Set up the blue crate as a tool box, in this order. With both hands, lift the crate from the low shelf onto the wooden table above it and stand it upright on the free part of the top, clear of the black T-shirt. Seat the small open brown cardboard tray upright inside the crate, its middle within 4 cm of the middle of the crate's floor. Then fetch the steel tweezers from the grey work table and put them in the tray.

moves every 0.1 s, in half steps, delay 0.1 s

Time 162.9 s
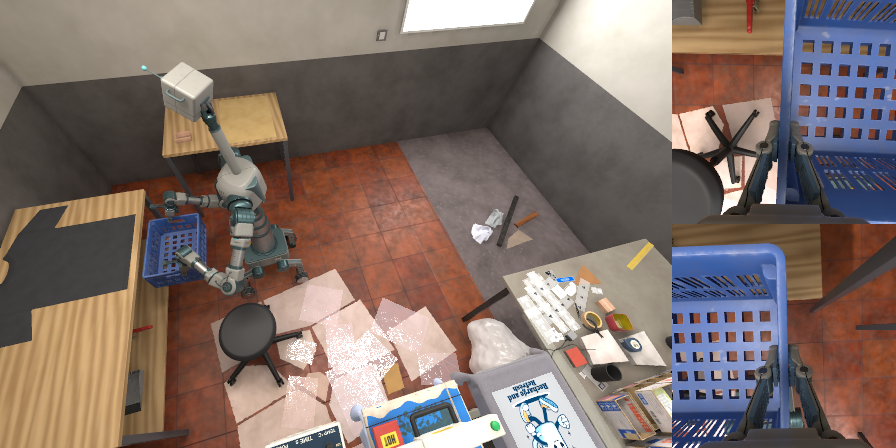C556 R253906521466594492476500597010e334894556 L297906432466594491477501597010e384863396

R503454501e499454498 L498452504e498464508
R504452499e499454498 L498450504e498464508
R504454499e500454500 L499450503e500462507
R504452499500498500500e498454501 L501450504e500462507
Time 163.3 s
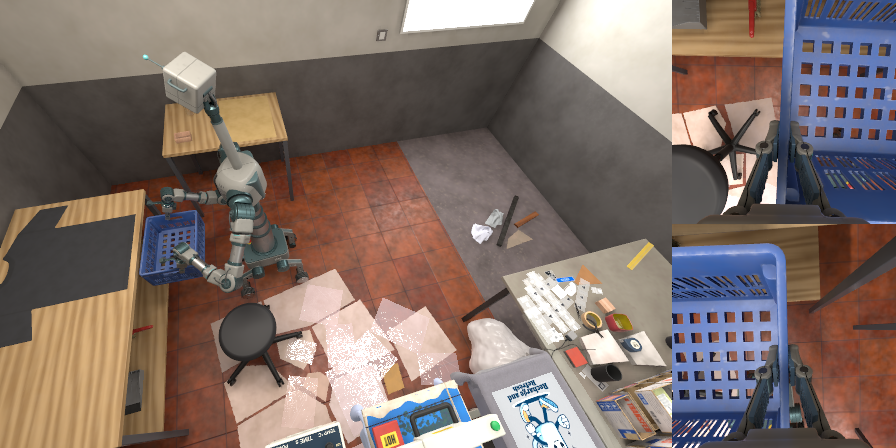C556 R253897521466594492476500597010e335885556 L298898432467594491477501597010e385855398

R504452499e497454499 L501450504e497462507
R504452499e499454498 L498450504e497464507
R504454499e499456498 L498450504e498464508
R504452499e499456498 L498450504501496502500e498464508
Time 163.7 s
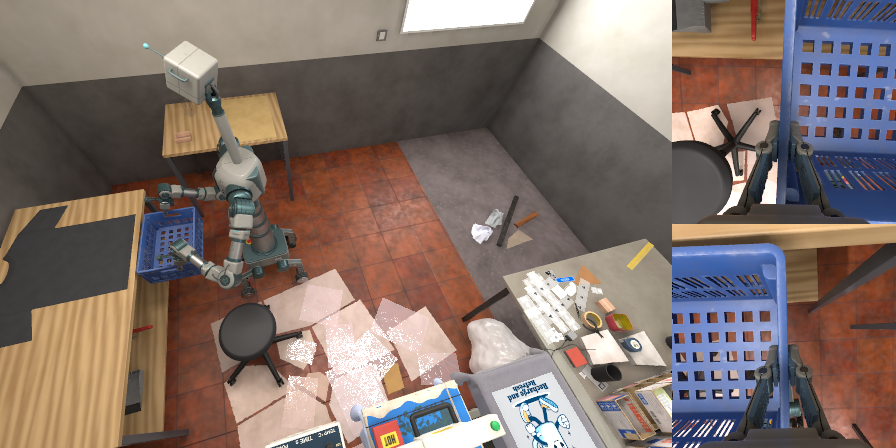C556 R253889521467594492476500597010e335875556 L298889432467594492477501597010e385846399

R504454499e497456499 L501452504e498464508
R504454499e500456500 L501452504e500466507
R504458499498498501500e500458500 L499456506e498466508
R504464499e503458501 L498462504e500468510
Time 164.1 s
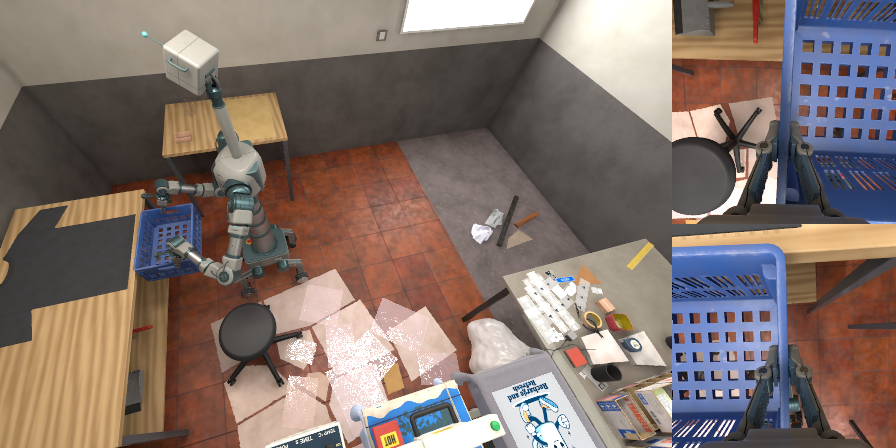C556 R253880521467594492476500597010e335866556 L298881432467594492477501597010e386838400

R504472499e503466501 L501468504e500476510
R504478499e500478500 L501474504e498488508
R503484501e497490499 L498482504e497498507
R503488501
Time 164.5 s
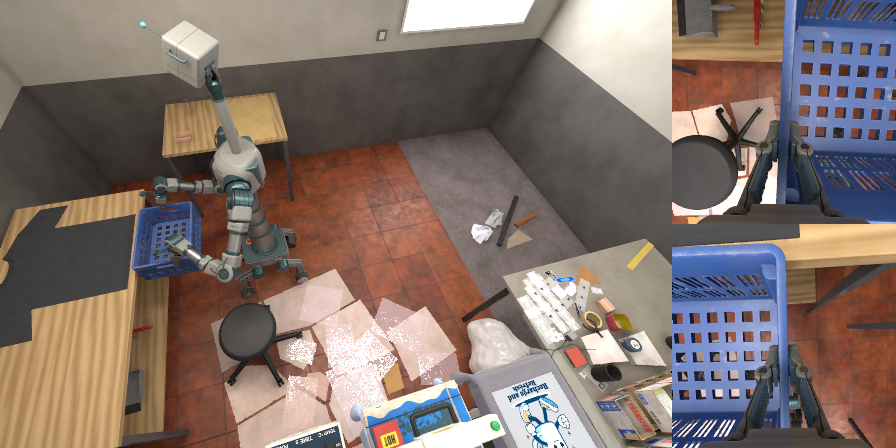C556 R253876521467594492476500597010e336859557 L298876432467594492477501597010e387833401

hold
hold
L501488504501496502500
Re481498525
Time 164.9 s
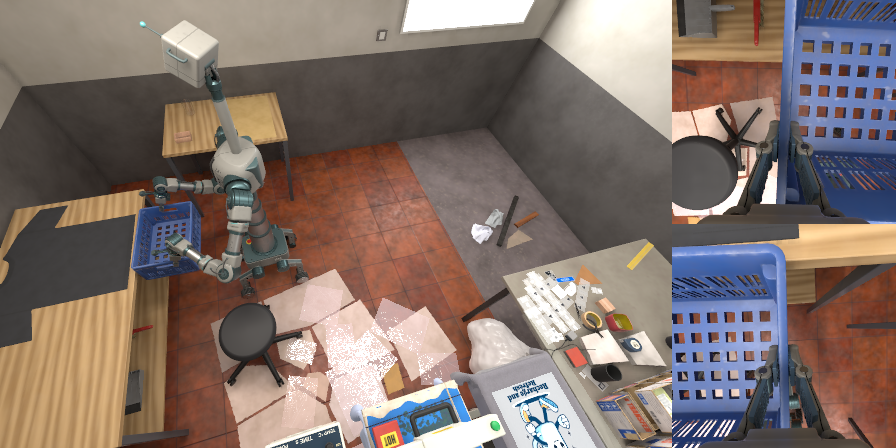C556 R253876521467594492476500597010e336859557 L298876432467594492477501597010e387833401

R503490498e462498558
Re450494575
Re446488578
R504492499497496499500e445480576
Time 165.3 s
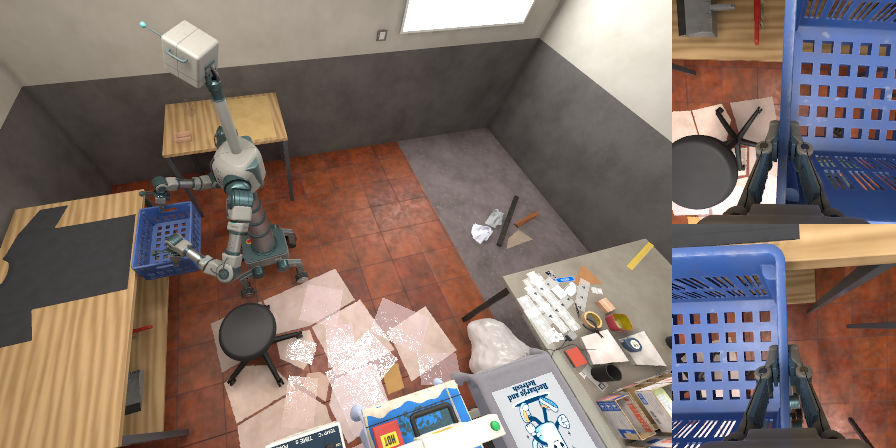C556 R253876521467594493477499597010e330858567 L298876432468594492477501597010e387833401

Re445472572
Re444466567
Re444460563
R506490498e445454557
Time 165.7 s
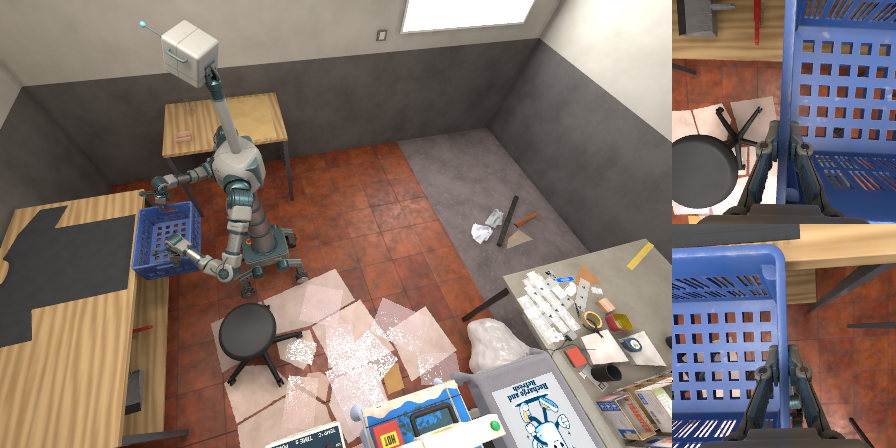C556 R253876521467594492477500597010e319853583 L298876431468594492477501597010e387833401

Re444448553
Re444444546
Re446440542 L497490507
Re449436535
